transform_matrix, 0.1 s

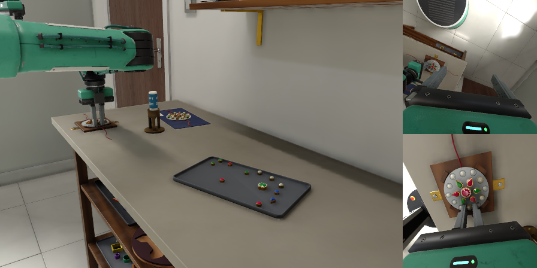R 563 116 824, -1 0 -100, 97 -25 0, 14. L 427 391 1111, 0 0 -100, 0 100 0, 110. Base. Camera -57 -948 1174, 70 64 -32, 67 -74 0
right matrix: 0.251 0.968 -0.005 0.563 0.968 -0.251 -0.003 0.116 -0.004 -0.004 -1.000 0.824; gripper: 0.014
left matrix: -1.000 -0.001 -0.002 0.427 -0.001 1.000 -0.002 0.391 0.002 -0.002 -1.000 1.111; gripper: 0.110
base: 0.000 0.000 0.000

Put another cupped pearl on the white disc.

right matrix: 0.251 0.968 -0.004 0.563 0.968 -0.251 -0.003 0.114 -0.004 -0.003 -1.000 0.835
left matrix: -1.000 -0.001 -0.001 0.427 -0.001 1.000 -0.001 0.391 0.001 -0.001 -1.000 1.112
